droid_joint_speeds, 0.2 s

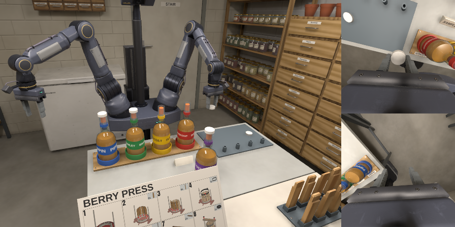R joints -18 9 -75 91 -2 70 -26, 280 -541 1032, 0 0 -100, -49 -87 0, 60. L joints -42 -3 -59 121 -26 57 6, 310 343 964, 0 0 -100, 17 -99 0, 41. Torso joints 492. Base. Camera 1269 -271 1447, -84 32 -43, 34 94 2

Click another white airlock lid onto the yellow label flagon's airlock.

[0.00, 0.00, 0.00, 0.00, 0.00, 0.00, 0.00, 0.45, -0.35, -0.35, 0.73, -0.09, -0.18, 0.73, 0.61, 0.68, 0.000, 0.000, 0.000, 0.00]
